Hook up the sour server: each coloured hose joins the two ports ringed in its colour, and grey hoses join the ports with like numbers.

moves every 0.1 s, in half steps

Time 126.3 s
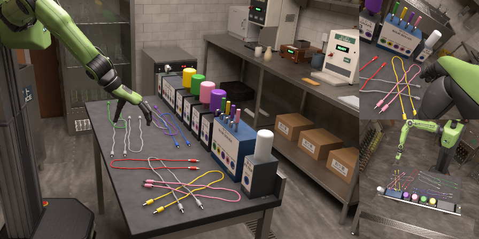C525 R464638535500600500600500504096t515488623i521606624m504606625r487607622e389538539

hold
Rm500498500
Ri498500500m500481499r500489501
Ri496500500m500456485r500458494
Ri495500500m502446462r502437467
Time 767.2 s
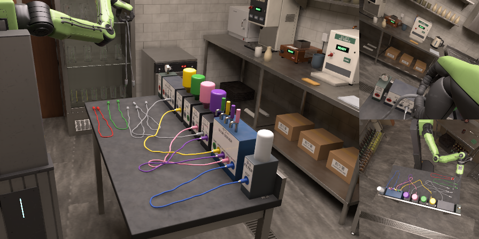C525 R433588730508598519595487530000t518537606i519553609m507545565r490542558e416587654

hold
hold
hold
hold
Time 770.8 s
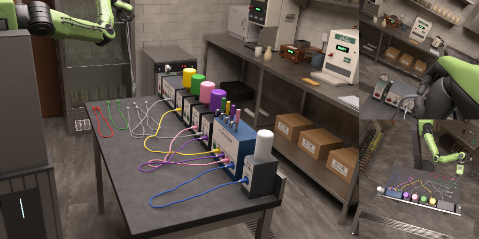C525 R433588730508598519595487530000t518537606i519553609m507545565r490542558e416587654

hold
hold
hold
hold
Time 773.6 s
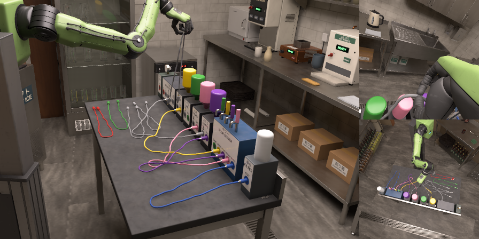C525 R509588662516598513597487479000t518537606i519553609m507545565r490542558e457587604

hold
hold
hold
hold
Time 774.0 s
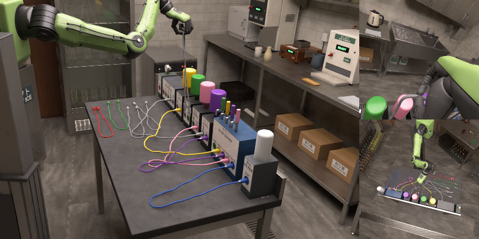C525 R509588662516598513597487479000t518537606i519553609m507545565r490542558e457587604

hold
hold
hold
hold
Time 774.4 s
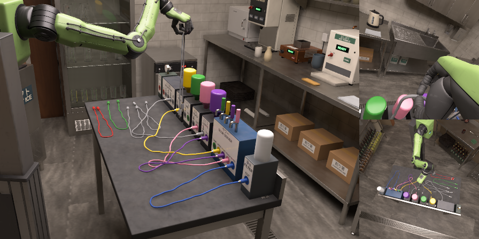C525 R509588662516598513597487479000t518537606i519553609m507545565r490542558e457587604

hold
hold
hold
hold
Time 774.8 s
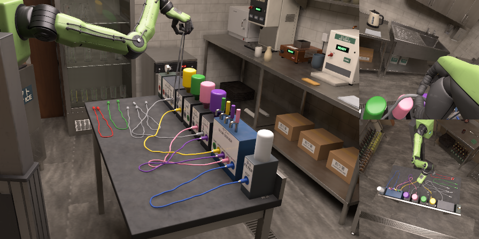C525 R509588662516598513597487479000t518537606i519553609m507545565r490542558e457587604

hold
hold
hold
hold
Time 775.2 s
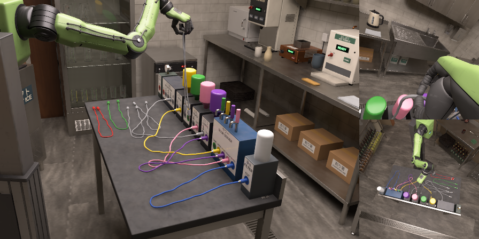C525 R509588662516598513597487479000t518537606i519553609m507545565r490542558e457587604

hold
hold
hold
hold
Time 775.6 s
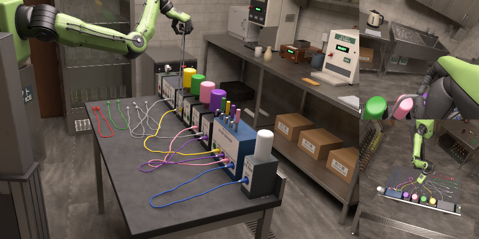C525 R509588662516598513597487479000t518537606i519553609m507545565r490542558e457587604

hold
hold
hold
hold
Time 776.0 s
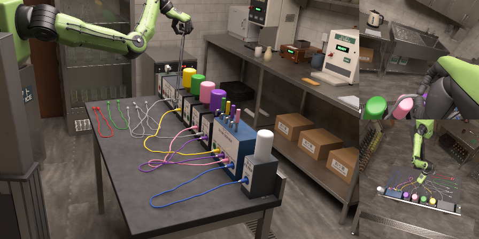C525 R509588662516598513597487479000t518537606i519553609m507545565r490542558e457587604

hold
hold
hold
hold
